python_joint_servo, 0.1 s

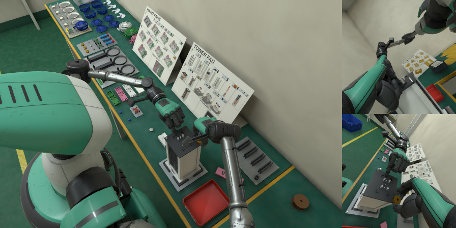R joints 120 59 -104 117 116 -55 -22, 427 -91 260, 0 1 -100, 26 97 1, 16, tips 14 31 124, 23 64 125, 6 60 125, -9 40 61, -21 40 55. L joints 63 61 -66 121 147 -36 -76, 378 -2 241, 0 -71 -71, 2 71 -71, 0, tips 22 -44 80, 17 -46 124, 6 -43 75, -10 -40 66, -22 -39 60. Torso joints 247. Base. Camera 117 -419 985, 31 53 -79, 83 -55 -4
right.servo_j([2.095, 1.023, -1.814, 2.039, 2.033, -0.956, -0.390])
right.gripper.move(0.016)
right.move_thumb(0.014, 0.031, 0.124)
right.move_index(0.023, 0.064, 0.125)
right.move_middle(0.006, 0.060, 0.125)
right.move_ring(-0.009, 0.040, 0.061)
right.move_little(-0.021, 0.040, 0.055)
left.servo_j([1.094, 1.072, -1.157, 2.107, 2.560, -0.631, -1.334])
left.gripper.move(0.000)
left.move_thumb(0.022, -0.044, 0.080)
left.move_index(0.017, -0.046, 0.124)
left.move_middle(0.006, -0.043, 0.075)
left.move_ring(-0.010, -0.040, 0.066)
left.move_little(-0.022, -0.039, 0.060)
torso.move(0.247)
base.move(0.000, 0.000, 0.000)

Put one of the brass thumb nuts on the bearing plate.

right.servo_j([2.094, 1.018, -1.812, 2.032, 2.035, -0.958, -0.391])
right.gripper.move(0.002)
right.move_thumb(0.016, 0.041, 0.121)
right.move_index(0.023, 0.059, 0.124)
right.move_middle(0.006, 0.057, 0.123)
right.move_ring(-0.010, 0.040, 0.062)
left.servo_j([1.088, 1.069, -1.161, 2.100, 2.555, -0.632, -1.341])
left.move_index(0.020, -0.034, 0.118)
left.move_ring(-0.010, -0.040, 0.067)
